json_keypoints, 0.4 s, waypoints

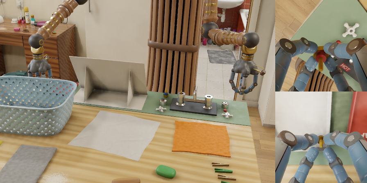R 649 -627 39, 0 0 -100, 62 79 0, 22, tips 0 -20 179, 20 0 180, 0 21 179, -20 0 180. L 471 505 133, 0 0 -100, 100 8 0, 22, tips 0 20 178, 22 0 178, 0 -21 179, -22 0 178. Base. Camera 2168 461 899, -85 -27 -44, -32 95 2
{"right": {"points": [649.4, -627.7, 159.1, 636.2, -643.6, 39.1, 661.9, -610.9, 39.1], "thumb": [0.0, -20.3, 179.1], "index": [20.2, -0.3, 179.6], "middle": [-0.2, 20.9, 179.3], "ring": [-20.4, -0.3, 179.7]}, "left": {"points": [471.7, 504.9, 253.2, 492.2, 506.6, 133.2, 450.6, 503.2, 133.3], "thumb": [0.0, 20.3, 177.8], "index": [22.4, -0.3, 178.1], "middle": [0.3, -21.0, 178.8], "ring": [-21.9, -0.1, 178.4]}, "base": [0.0, 0.0, 0.000]}

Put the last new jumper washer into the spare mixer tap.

{"right": {"points": [648.8, -627.2, 157.1, 640.9, -638.2, 37.1, 656.6, -617.8, 37.0], "thumb": [0.0, -12.1, 178.9], "index": [11.4, -0.3, 178.6], "middle": [-0.2, 11.7, 179.2], "ring": [-9.8, -0.3, 179.6]}, "left": {"points": [471.2, 505.6, 253.5, 484.4, 506.3, 133.5, 457.4, 504.3, 133.6], "thumb": [0.0, 5.0, 168.8], "index": [-0.6, 0.1, 165.1], "middle": [-6.6, 4.1, 163.7], "ring": [4.1, -3.4, 162.4]}, "base": [0.0, 0.3, 0.000]}
